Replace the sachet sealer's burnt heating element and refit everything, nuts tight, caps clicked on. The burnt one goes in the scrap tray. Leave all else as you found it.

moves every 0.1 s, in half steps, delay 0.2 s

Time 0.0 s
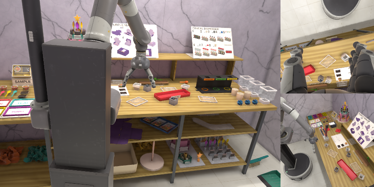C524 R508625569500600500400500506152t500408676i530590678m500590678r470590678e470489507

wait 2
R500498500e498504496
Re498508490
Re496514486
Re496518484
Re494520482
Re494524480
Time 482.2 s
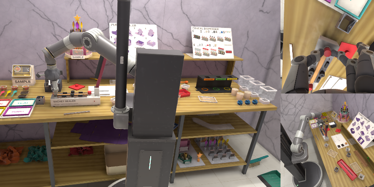C524 R363662601500600505446496584019t500479674i530599675m500521677r470602674e441559550

R500514498
R500508500
R502502500
R502496500
R500494500
R502496500
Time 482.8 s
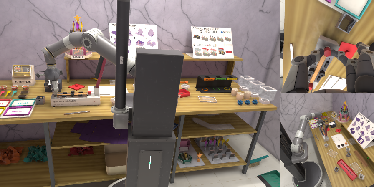C524 R363662602500600505446496584019t500479674i530599675m500521677r470602674e442558550

R502496500
hold
Rt500522491m500466484r500499500
Rt500508497m500487496
Rt500499500m500501500r500501500
Rt500498500m500502500r500501500
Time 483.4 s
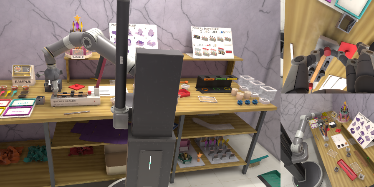C524 R363662602500600505446496584020t500478675i530599675m500521677r470601674e442558550

Rt500498500m500502500
Rt500497500m500503500
Rt500486500i500512492m500513500r500511493
Rt500483500i500515491m500516500r500512492
R500500498i500516490r500511492
Rt500492500i500513490r500510492
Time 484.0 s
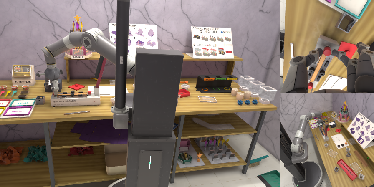C524 R363661602500600504446496584039t500468675i530605671m500531678r470607671e442558550

Ri500507494r500511491
R500500500t500498501i500508493r500509493
R500498500i500507494r500506495
R500490500i500505496
R500480500i500504496
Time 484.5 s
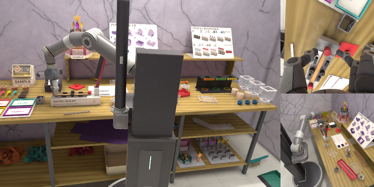C524 R363661601500600504446496584059t500458675i530618662m500540678r470622659e442558550

R500468500i500502498r500502498
R502458500
R508440501
R516424504
R520422504
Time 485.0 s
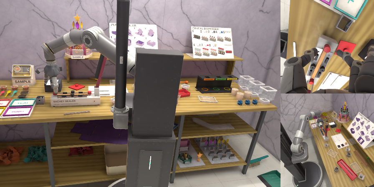C524 R363653601500600504446496584060t500457676i530624657m500540678r470622659e444553549

R520430504
R516450504
R510470503e505490492
R504488502
hold
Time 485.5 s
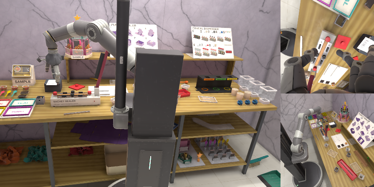C524 R368635603500600505446496584060t500457676i530625657m500540678r470622659e449545547

hold
hold
hold
hold
hold
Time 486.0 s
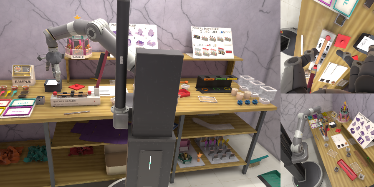C524 R368634603500600504446496584060t500457676i530625657m500540678r470622659e449546547

hold
hold
hold
hold
hold
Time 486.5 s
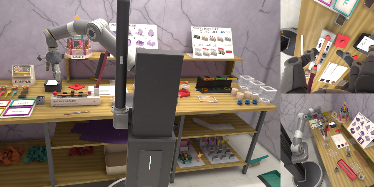C524 R368634603500600504446496584060t500457676i530625657m500540678r470622659e449546547

done
